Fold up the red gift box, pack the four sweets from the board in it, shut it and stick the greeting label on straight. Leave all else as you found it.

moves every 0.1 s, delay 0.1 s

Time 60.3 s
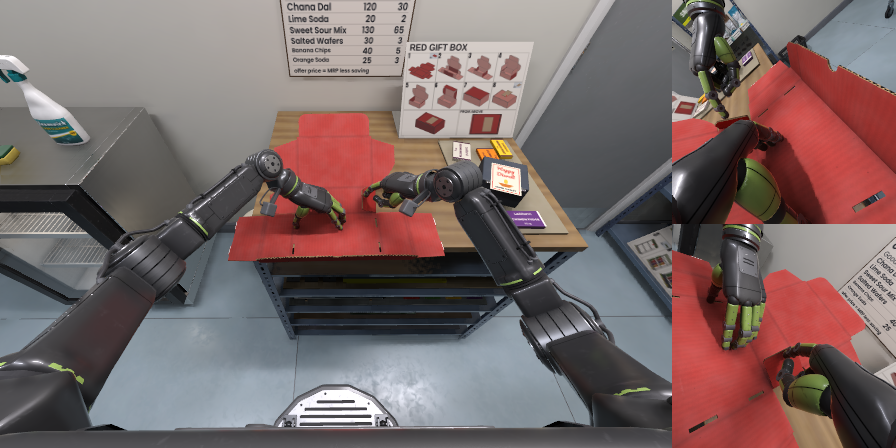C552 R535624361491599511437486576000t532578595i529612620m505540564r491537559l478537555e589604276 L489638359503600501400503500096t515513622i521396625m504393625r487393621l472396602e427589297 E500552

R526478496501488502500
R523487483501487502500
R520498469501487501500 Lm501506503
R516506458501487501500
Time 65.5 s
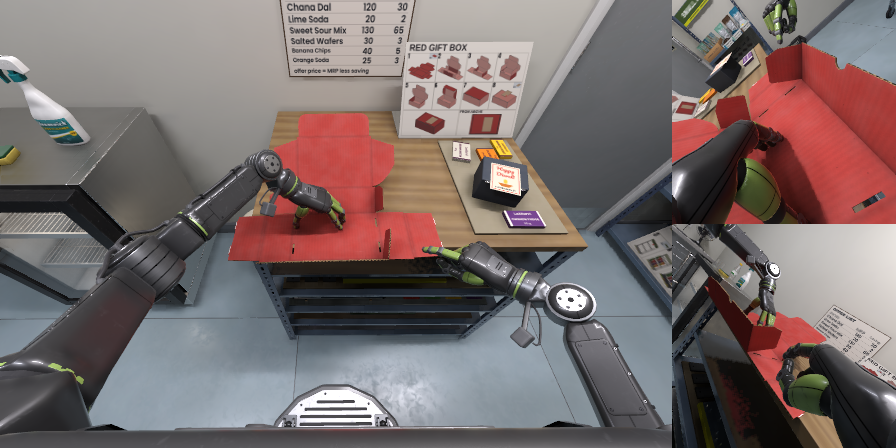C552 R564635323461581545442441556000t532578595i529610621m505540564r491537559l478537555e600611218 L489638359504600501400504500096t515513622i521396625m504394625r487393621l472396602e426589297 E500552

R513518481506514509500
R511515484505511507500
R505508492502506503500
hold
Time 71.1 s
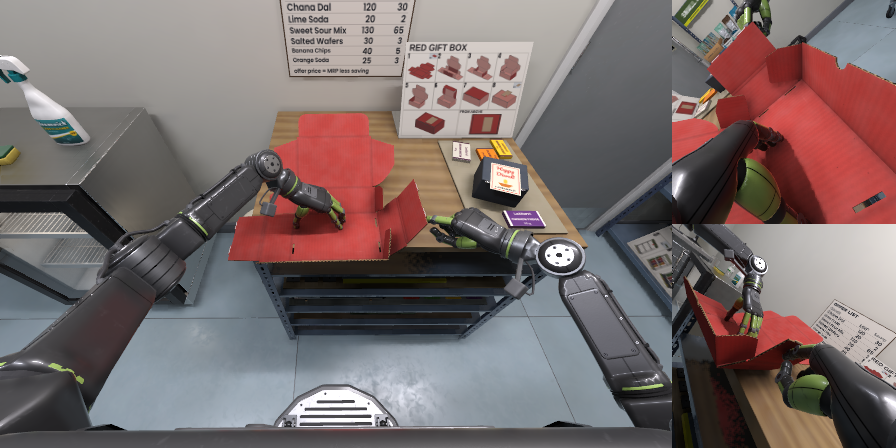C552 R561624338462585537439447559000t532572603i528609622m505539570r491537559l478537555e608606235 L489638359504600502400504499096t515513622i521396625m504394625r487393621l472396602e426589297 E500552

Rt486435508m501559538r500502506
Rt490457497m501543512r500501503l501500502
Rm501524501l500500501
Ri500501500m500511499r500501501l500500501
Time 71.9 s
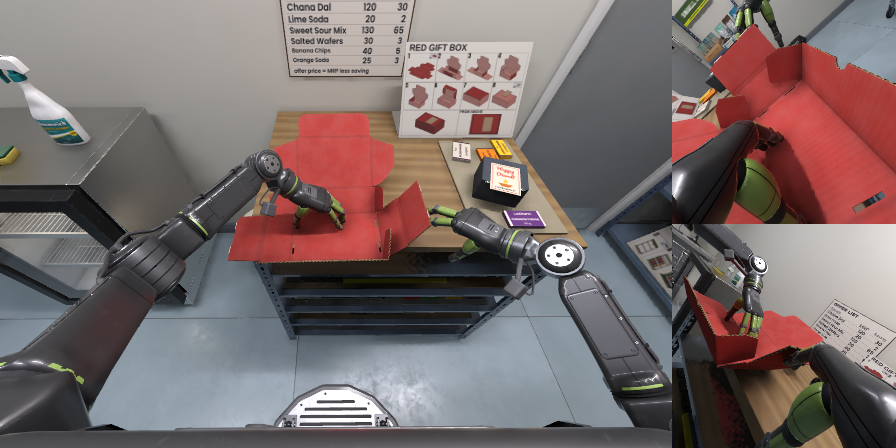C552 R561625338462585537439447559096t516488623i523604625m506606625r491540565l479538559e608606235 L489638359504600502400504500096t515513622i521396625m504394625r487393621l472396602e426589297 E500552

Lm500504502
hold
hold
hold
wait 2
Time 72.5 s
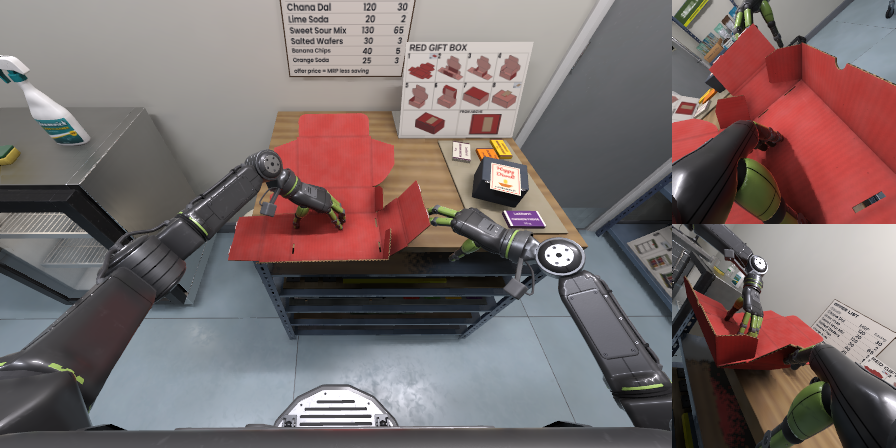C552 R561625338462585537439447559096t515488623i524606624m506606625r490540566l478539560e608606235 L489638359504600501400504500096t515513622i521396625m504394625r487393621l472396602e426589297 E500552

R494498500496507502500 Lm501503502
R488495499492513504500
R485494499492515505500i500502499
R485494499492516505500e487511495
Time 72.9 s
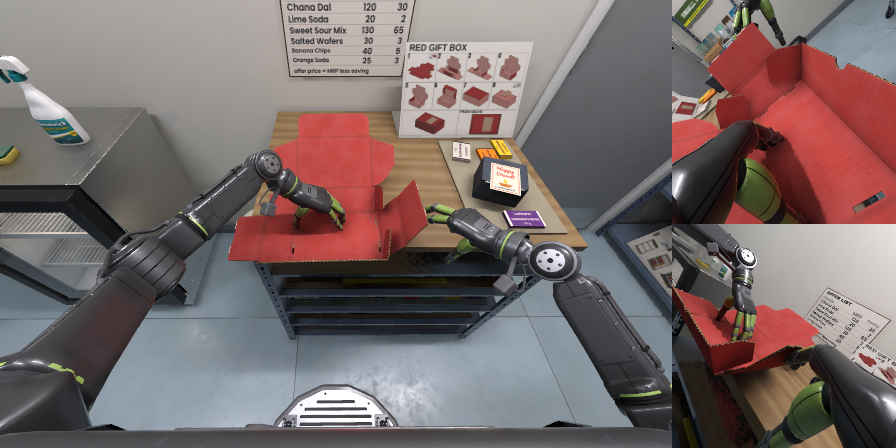C552 R558623337463586535449449570096t515488623i524606624m506606625r490540566l478539560e609606234 L489638359504600502400504500096t515513622i521396625m504394625r487393621l472396602e426589297 E500552

R485494499491516505500e478518497
R485494500491516505500
R485494500492516505500i501505498
R486494499492516505500i502506498
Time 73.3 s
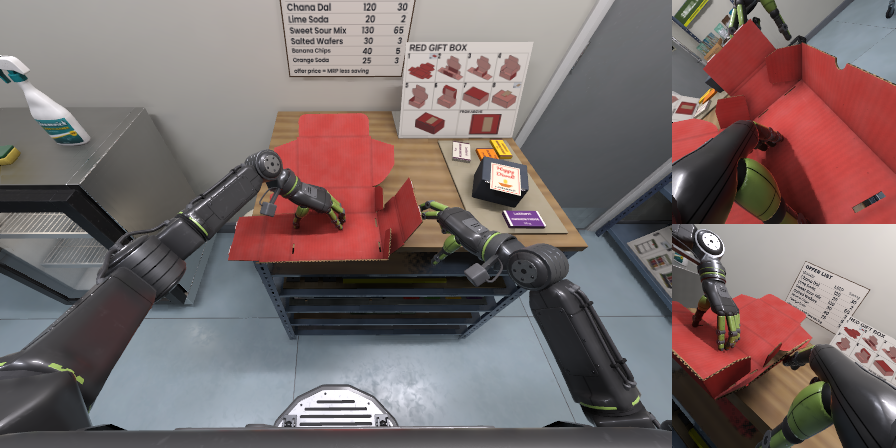C552 R551621336465587533472456585096t515488623i523603625m506606625r490540566l478539560e600613233 L489638359504600502400504500096t515513622i521396625m504394625r487393621l472396602e427589297 E500552

R486494499492516505500
R486495499493515504500i502506498
R485497498497515504500
R484499497502515504500i501502499
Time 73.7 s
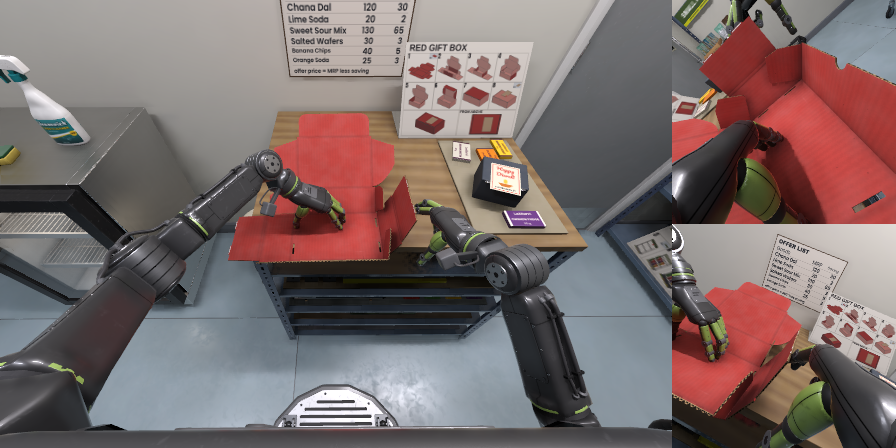C552 R546618335466588533497464593096t515488623i524608623m506606625r490540566l478539560e585621234 L489638359504600501400504500096t515513622i521396625m504394625r487393621l472396602e427589297 E500552

R483502496506515503500i500501500e463510479 Lm501503502
R482503495508515502500e470505474
R482503494510515502500i500499500e470502472
R482503495510515502500e466500472
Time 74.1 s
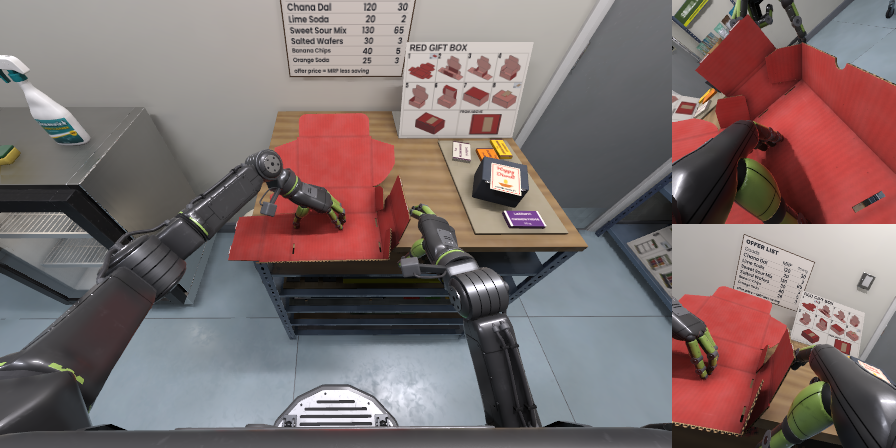C552 R539618334471582549521456587096t515488623i524609623m506606625r490540566l478539560e569625226 L489638359504600501400504500096t515513622i521396625m504393625r487393621l472396602e427589297 E500552

R484503497510513501500i501498501e464499476
R486503502509511501500i501498501e467498484
R490503511505505500500e488501503
R496502521502500499500i500497501e511504522 Lm502504501
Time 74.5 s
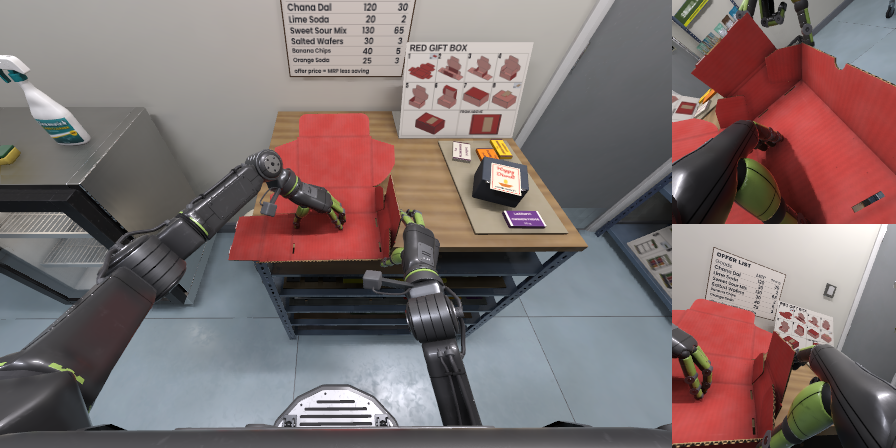C552 R532619334479574564538445575096t515487623i524607624m506606625r490540566l478539560e554625216 L489638359504600502400504500096t514512622i521396625m503393625r487393621l472396602e427589298 E500552

R500502526501498499500e522504530
R500502525501497500500e522502529 Lt498495500
R500501516t501502501e513501518
R500501507499499499500e508500510 Lm502504502
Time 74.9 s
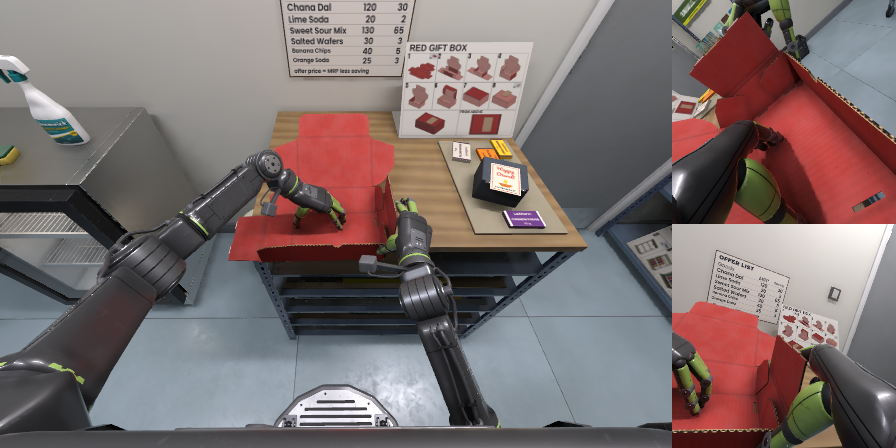C552 R532619343478572565535443575096t515486622i524605624m506606625r490540566l478539560e561626227 L489638359503600502400503499096t515513622i521396625m504393625r487393621l472396602e427589297 E500552

R497502504494495497500t501504501e525497520
R495503507490491495500e536494533 Lt498495501
R494503509488490492500t501504501i500498500
R492502507488490490500i500497500 Lm502505503
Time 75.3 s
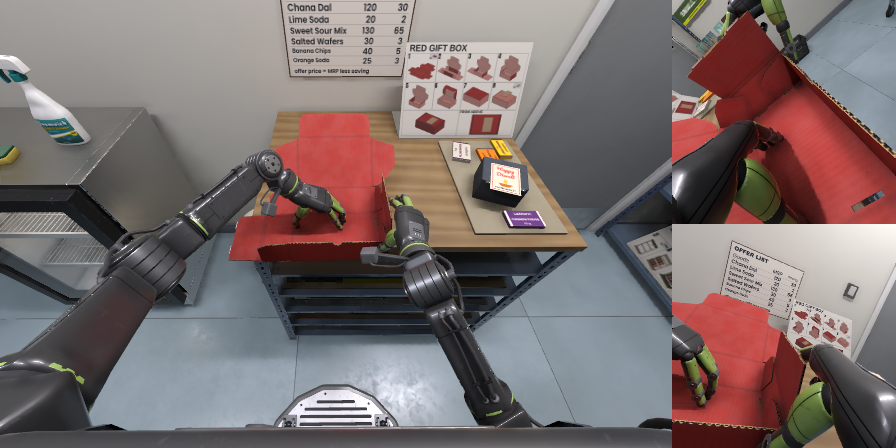C552 R530620345477580556525450583096t515486622i524605624m506606625r490540566l478539560e571625236 L489638359503600502400503499096t515513621i521396625m504393625r487393621l472396602e427589298 E500552

R490501506489491488500i500497501 Lm502505503
R488501505490493486500t501505502i501494502
R487502505489495486500t501506502i502492503
R487503504489496487500
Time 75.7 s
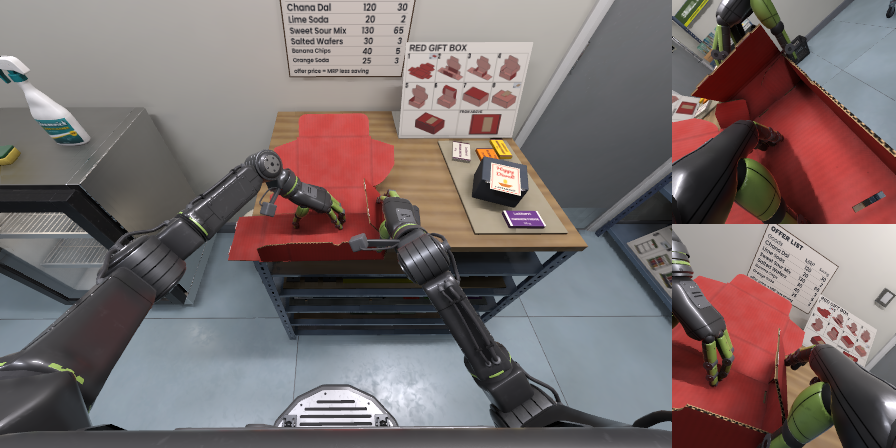C552 R527621346488591540508460591096t515486622i522603625m506606625r490540566l478539560e574622250 L489638359504600502400504499096t515513622i521396625m504393625r487393621l472396602e427589298 E500552

R491503503492497491500
Ri503497501 Lm501505502
Rt502506502i503498500
hold
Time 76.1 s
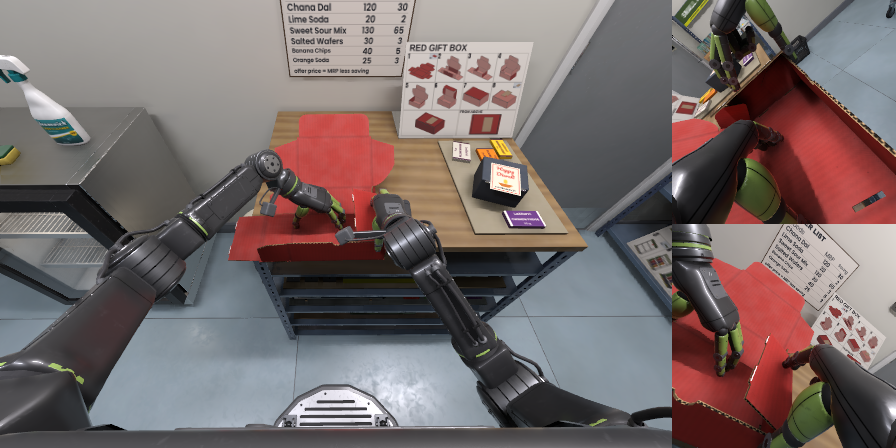C552 R525622346497595532502468595096t514487623i522599626m506606625r490540566l478539560e571621258 L489638359504600502400504499096t515513622i521396625m504393625r487393621l472396602e427589297 E500552

Rt503506502i503499500
Ri503497501
Ri503498501 L498510495
Rt503506501i502496501 L495491491
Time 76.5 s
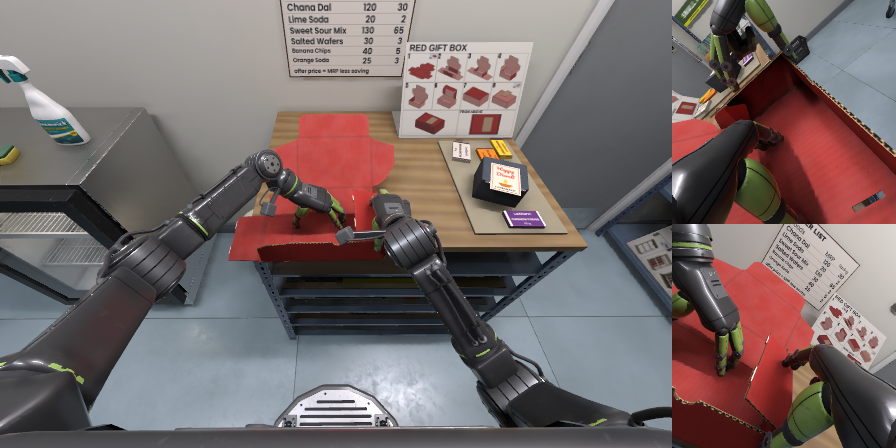C552 R525622346497595532502468595096t514487623i524600626m506606625r490540566l478539560e571621258 L489638359504600502400504500096t515512622i521396625m504393625r487393621l472396602e427589297 E500552

R498501501i502497500 L493469488498500502500
L493451490500497500500t501502501m501501500
Rt501503500i500495501 L492451491501495500500t502504501m499497499
Ri499494502 L489463498501493499500m499496498
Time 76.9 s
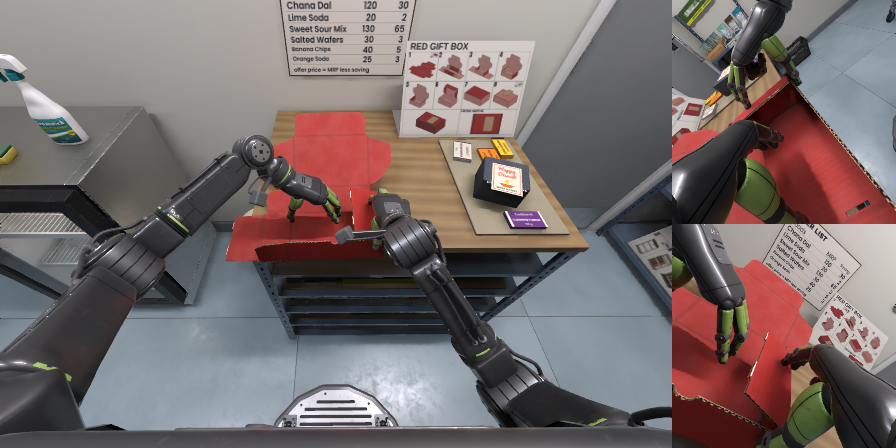C552 R525622346497595532501468595096t517491623i526602625m506606625r490540566l478539560e571620257 L486624353503600501400503497096t513510623i521396625m505398627r487393621l472396602e420586295 E500552

Ri499493502 L488475507501490497500
Ri498492502 L486484513502487496500e487494497
Rt499501501 L486489515502485496500
Ri498492502 L484493517502484496500
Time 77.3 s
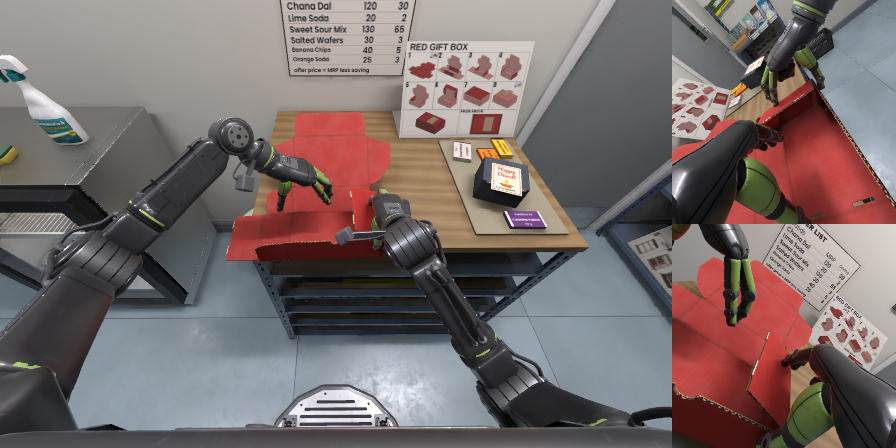C552 R525622346497595532501468595096t517492623i524600626m506606625r490540566l478539560e571621257 L480614358506600504402507480096t515512623i521396625m504394625r487393621l472396602e413583294 E500552

L484495518503483496500
Rt499501500 L484494519504482496500
L484495518504483496500
L484495519503483496500
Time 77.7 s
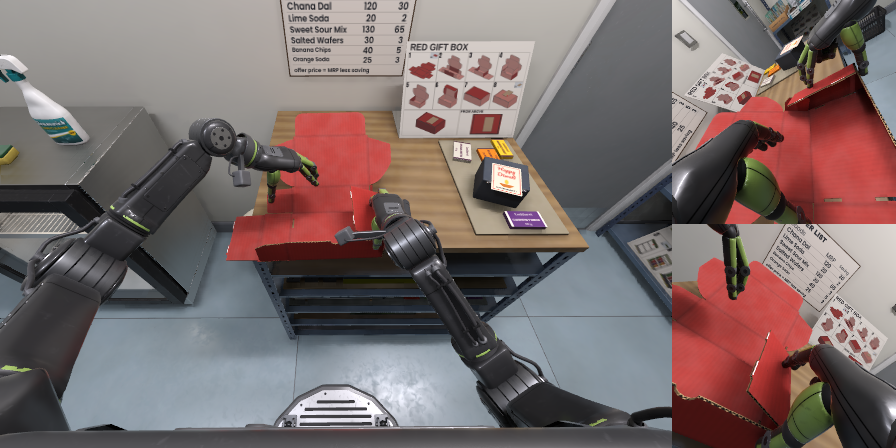C552 R525621346497595532501468595096t516492624i523599626m506606625r490540566l478539560e571621257 L473611366511599511412514456096t515512623i521396625m504394625r487393621l472396602e408584291 E500552

Ri500494501 L484494519503483496500
L484494519504483496500
Rt499501500i500495501 L484495518504483496500
L485495518503482496500
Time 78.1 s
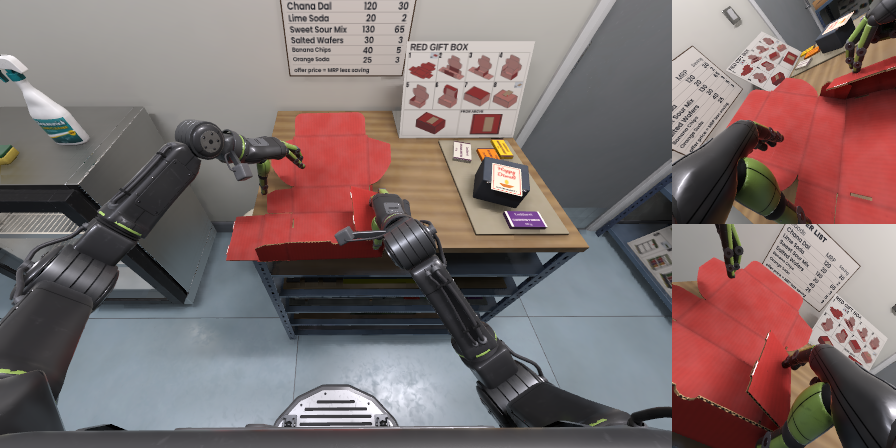C552 R525621346497595532501468595096t516491623i523599626m506606625r490540566l478539560e571621257 L466609376514597518427523435096t515512623i521396625m504394625r487393621l472396602e406584289 E500552

L485494519503482496500
L485494519504483496500
L486495518504484497500
L487496519503485497500
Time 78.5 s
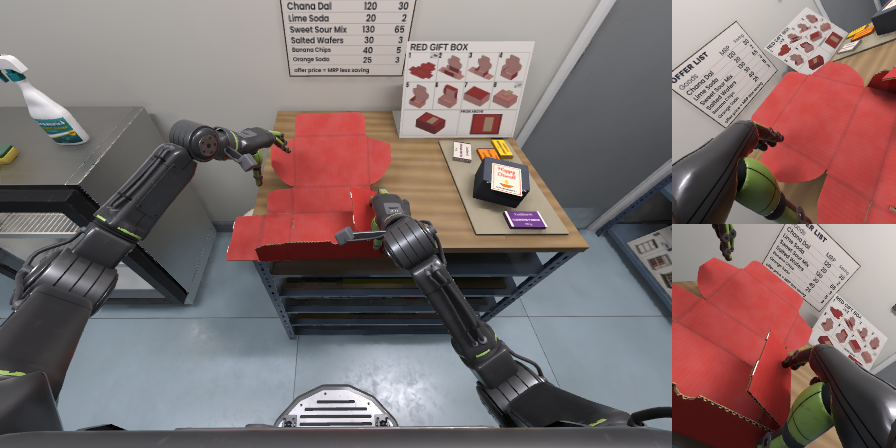C552 R525622346497595532501468595096t516492623i523599626m506606625r490540566l478539560e571621257 L459607385514595527449530419096t515512623i521396625m504394625r487393621l472396602e405585288 E500552

L491498523502487497500
Ri501495501 L497502532502490498500
L502508539502493499500
L506514538
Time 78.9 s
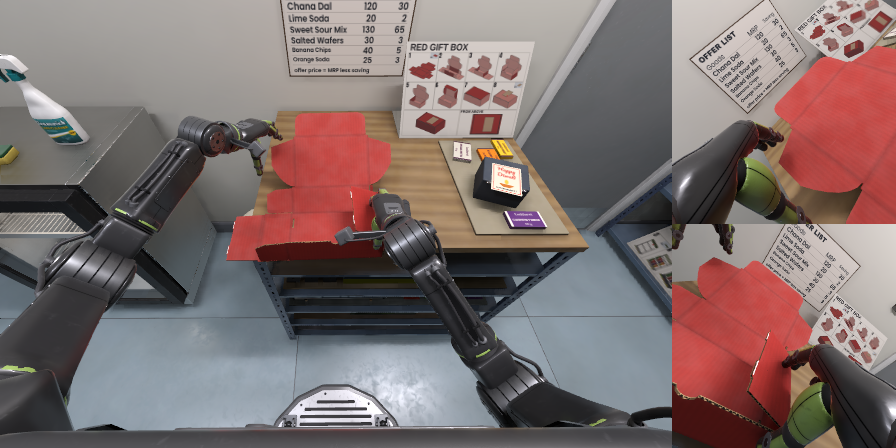C552 R525622346497595532501468595096t515492623i523599626m506606625r490540566l478539560e571621257 L456608398513594532466534412096t515512623i521396625m504394625r487393621l472396602e411585291 E500552

Ri500494501 L506519530
L504525515
Ri500494502 L501524500
Ri500494501 L500510487499501501500
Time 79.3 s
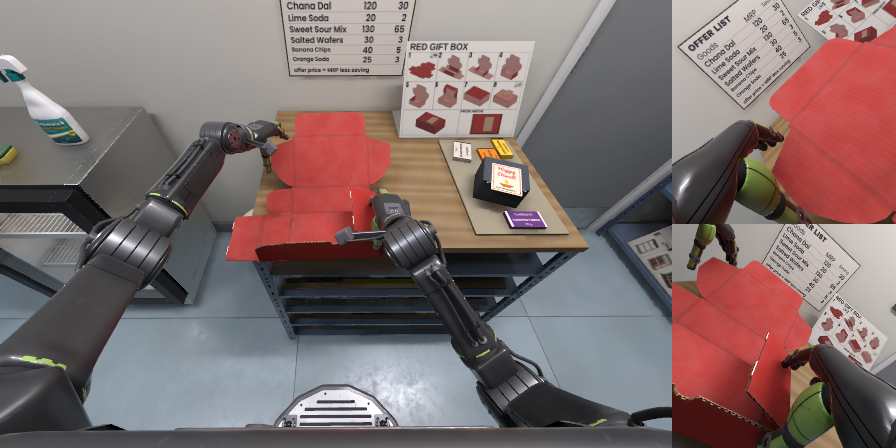C552 R524622346497595532501468595096t516492623i524599626m506606625r490540566l478539560e571621257 L457618408513594532467534412096t515512623i521396625m504394625r487393621l472396602e423582299 E500552

L500493479497501502500
Ri500496501 L500484473496502502500e477501490
Ri500500499 L501480470495503502500
Rt502501500i500503499 L501479470494506503500i502500500
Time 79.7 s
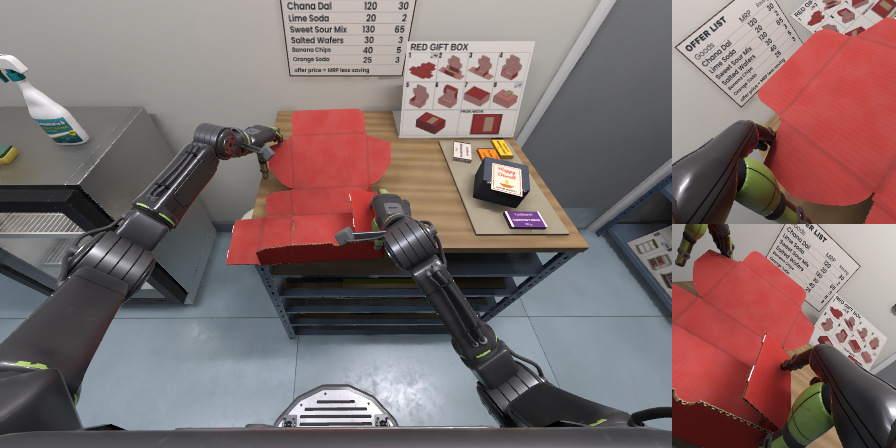C552 R525622346497595532501468595095t513491623i523595627m506606625r490540566l478539560e571621257 L456614399511595528465530411096t515512623i519393624m504394625r487393621l472396602e417585295 E500552

Ri501505498 L501479470493509503500i503501501
Rt503501500i501507498 L500479470493511504500
Ri502508497 L498480470493513504500i504503501
Ri502509497 L497480471492514504500i503503501
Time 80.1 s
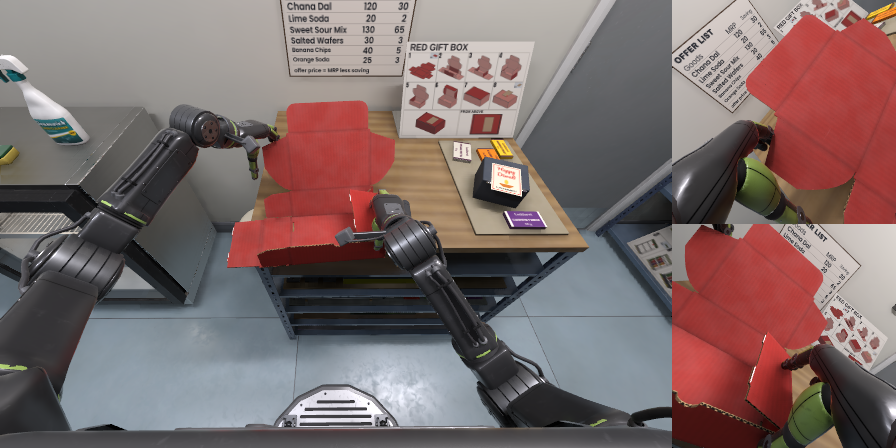C552 R525622346497595532501468595096t515491623i523598627m506606625r490540566l478539560e571621257 L456605386509598518453521414096t515512623i521393624m504394625r487393621l472396602e408582292 E500552

Ri502508497 L496480472493513504500i502502501
Rt500499500i502508497 L497483471494513504500
Rt500498500 L498486470494513505500
Ri501505498 L498488469494512505500i499501500
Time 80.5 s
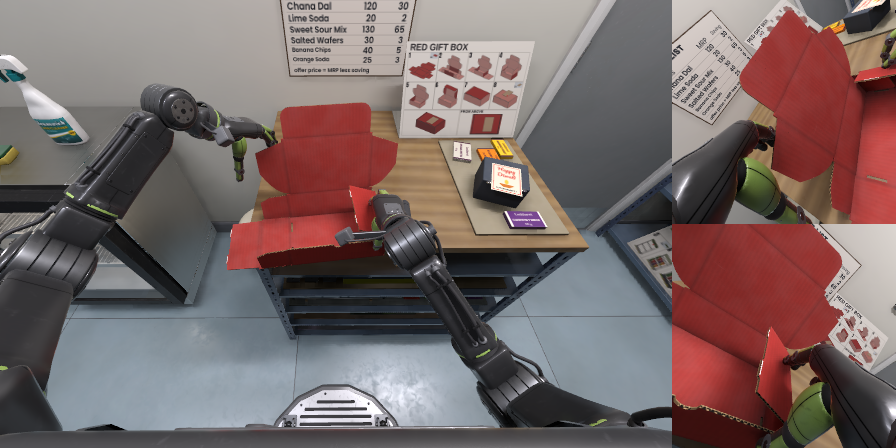C552 R525622346497595532501468595096t516490623i524605624m506606625r490540566l478539560e571621257 L454598373506600507436509424096t515512623i523395624m504394625r487393621l472396602e402577290 E500552

R500501499499501499500 L498490472495511504500i499500500
R500505500495503498500t500502500i500503499e496498510 L499493481496508503500i499499500
R499507501493504497500t500504501e498496515 L500496490i499499500
Rt500500501 L500498496499501501500
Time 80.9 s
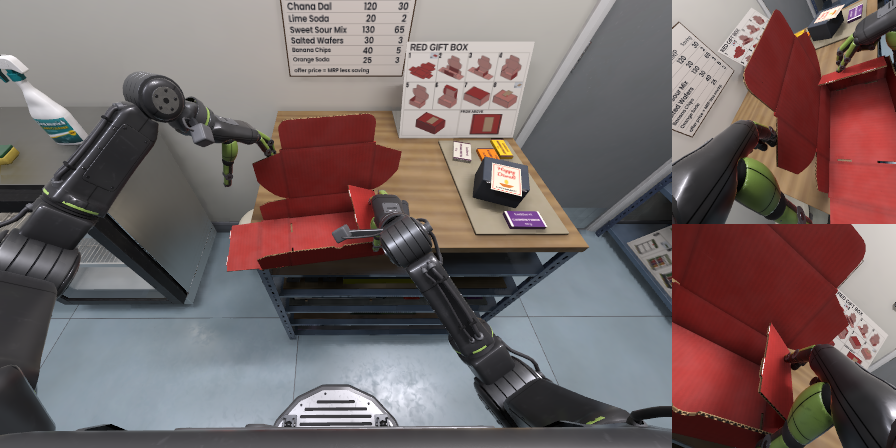C552 R525623346500596528503472596096t516490623i524610623m506606625r490540566l478539560e571620259 L453594363500600501425501433096t515512623i522395624m504394625r487393621l472396602e399575289 E500552

R500503501t500499500i500497501
R501503500i500496502
Rt500501500i500495502
Rt500502500i500494502m501500500
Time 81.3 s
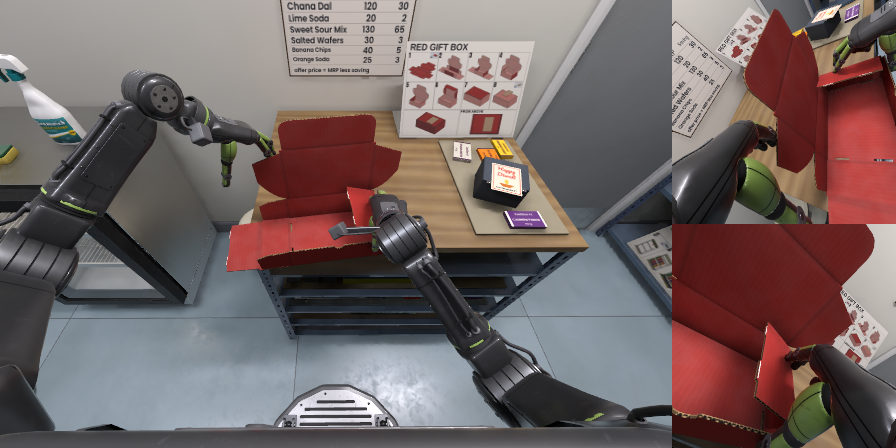C552 R525623346501596527504473596096t515489623i524611622m506607625r490540566l478539560e570619261 L453594363500600500425500434096t515512623i521395624m504394625r487393621l472396602e398574289 E500552

Rt500501501i500493503
Ri500492503 L502499500
Rt500501500m500499501 L503499501
Rt500501500i499491503
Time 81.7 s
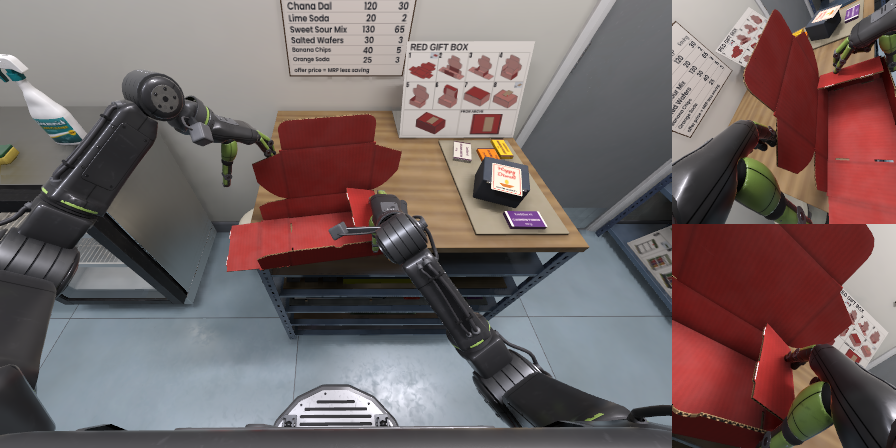C552 R525623346501596527504473596096t515488623i524610623m507607625r490540566l478539560e571619261 L453594363500600500425500434096t515512623i521395624m504394625r487393621l472396602e399574289 E500552

Ri499491503
Ri499490503
Rt500501500
Rt500502500i499491503
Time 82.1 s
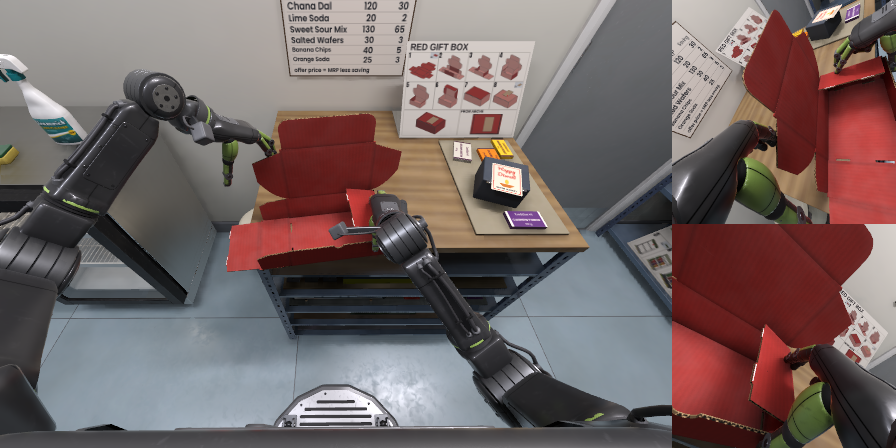C552 R525623346501596527504473596096t515488623i524607624m507606626r490540566l478539560e571619261 L453594363500600500425500434096t515512623i521395624m504394625r487393621l472396602e399574289 E500552

hold
Rt501502501i500491503
Rt501503501
Rm500500499
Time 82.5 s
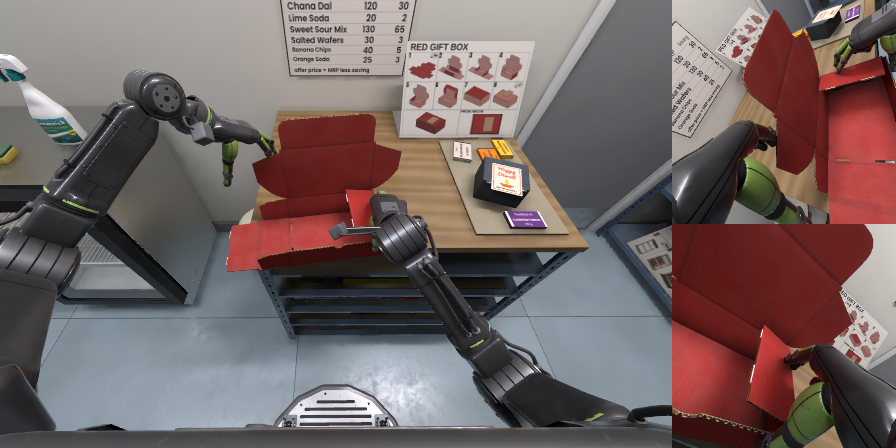C552 R525623346501596527504473596096t515489623i524607624m507606626r490540566l478539560e571619261 L453594363500600500425500434096t515512623i521394624m504394625r487393621l472396602e399574289 E500552

Rt501503500i500491502
hold
Ri499491502
Rt500502501 Li500499500
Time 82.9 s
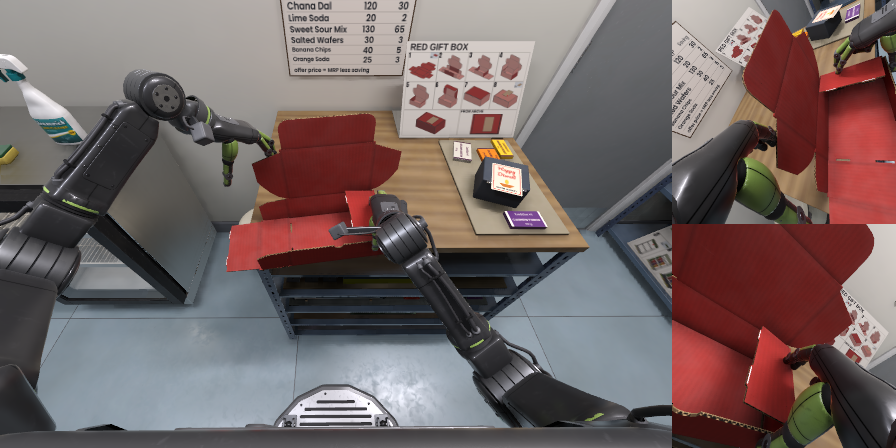C552 R525623346501596527504473596096t516491623i524606624m507606625r490540566l478539560e571619261 L453594363500600500425500434096t515512623i521394624m504394625r487393621l472396602e399574289 E500552

Ri499490503m500500501
Ri499488504
Ri499487503
Rt500502500i499487503
hold
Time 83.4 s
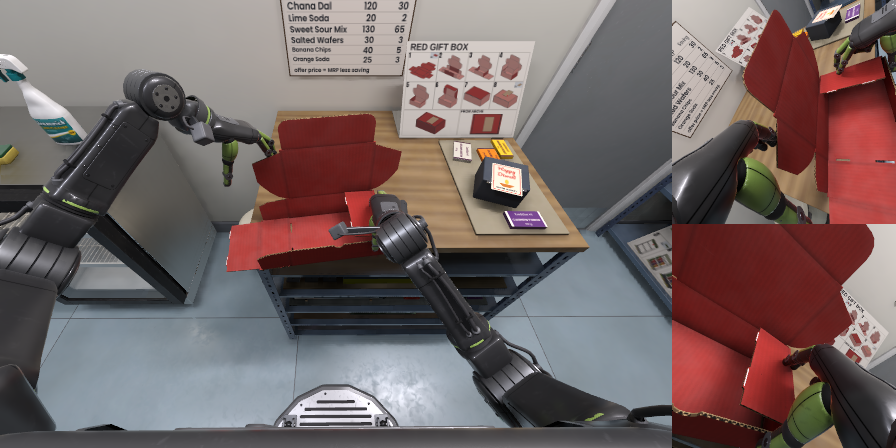C552 R525623346501596527504473596096t515490623i523602626m507606626r490540566l478539560e571619261 L453594363500600500425500434096t515512623i521395624m504394625r487393621l472396602e399574289 E500552

hold
hold
hold
hold
hold
